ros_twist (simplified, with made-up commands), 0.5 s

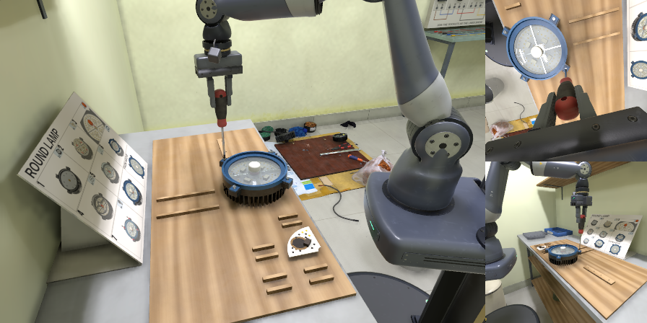R 571 -71 247, 0 1 -100, 90 43 0, 31. Camera 384 696 545, 15 -84 -52, -99 -16 -2

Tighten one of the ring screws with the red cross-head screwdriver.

twist: {linear: {x: -0.005, y: 0.000, z: 0.000}, angular: {x: -0.01, y: 0.02, z: -2.02}}
gripper: {position: 0.022}
